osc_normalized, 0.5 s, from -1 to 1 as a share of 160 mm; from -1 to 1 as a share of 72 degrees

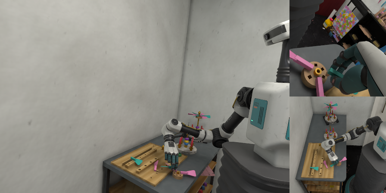R 337 -235 55, -4 22 -98, -13 97 22, 6, tips 14 36 124, 24 57 125, 6 57 125, -10 43 56, -22 42 51. Base. Camera 476 674 545, 6 -99 -12, -99 -7 9

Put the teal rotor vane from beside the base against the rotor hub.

[-0.001, 0.000, -0.059, -0.001, -0.007, -0.017, 1.00, 0.000, 0.000, 0.000, 0.000, 0.000, 0.000, 0.000, 0.000, 0.000, 0.000, 0.000, 0.000, 0.000, 0.000, 0.000, 0.000, 0.000, 0.000]
